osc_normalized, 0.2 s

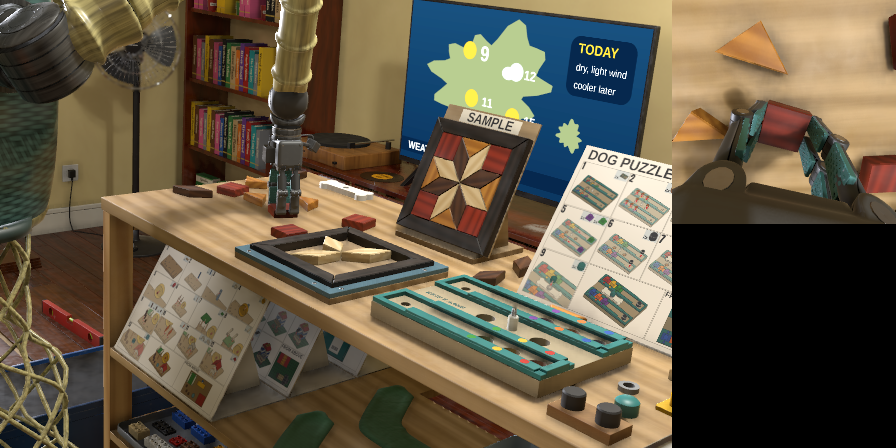R 712 -134 928, 0 0 -100, -48 -88 0, 54. Base. Camera -739 -1576 1486, 72 64 -28, 68 -73 7

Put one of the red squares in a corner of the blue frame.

[-0.004, 0.003, 0.039, 0.000, 0.000, 0.000, 0.22, 0.000, 0.000, 0.000]
